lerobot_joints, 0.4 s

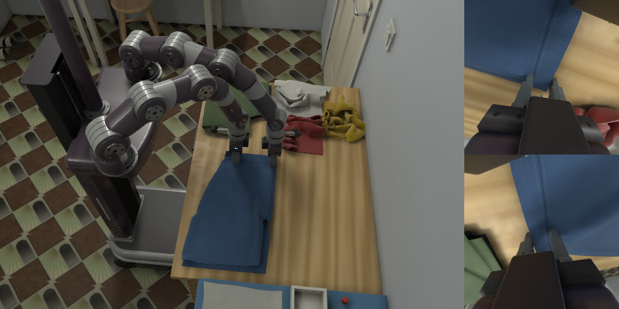R joints -36 61 21 76 -9 25 44, 412 47 816, -1 -9 -100, 0 -100 9, 36. L joints -14 75 10 58 8 37 -166, 554 49 816, 0 -8 -100, -11 99 -8, 36. Torso joints 786. Base. Camera 496 -846 2140, -6 56 -83, 99 10 -1
{"right_j1.pos": -35.9, "right_j2.pos": 60.8, "right_j3.pos": 20.6, "right_j4.pos": 76.5, "right_j5.pos": -8.8, "right_j6.pos": 25.5, "right_j7.pos": 43.7, "right_grip.pos": 39, "left_j1.pos": -13.9, "left_j2.pos": 74.6, "left_j3.pos": 10.0, "left_j4.pos": 57.7, "left_j5.pos": 7.6, "left_j6.pos": 36.8, "left_j7.pos": -166.1, "left_grip.pos": 38, "t1.pos": 786.2, "forward.pos": 0.0, "left.pos": 0.0, "turn_left.pos": 0.0}

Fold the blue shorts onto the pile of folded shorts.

{"right_j1.pos": -36.1, "right_j2.pos": 61.3, "right_j3.pos": 20.6, "right_j4.pos": 75.9, "right_j5.pos": -10.0, "right_j6.pos": 26.1, "right_j7.pos": 45.0, "right_grip.pos": 33, "left_j1.pos": -13.7, "left_j2.pos": 74.5, "left_j3.pos": 10.4, "left_j4.pos": 58.0, "left_j5.pos": 8.9, "left_j6.pos": 36.0, "left_j7.pos": -167.2, "left_grip.pos": 32, "t1.pos": 785.7, "forward.pos": 0.0, "left.pos": 0.0, "turn_left.pos": 0.0}
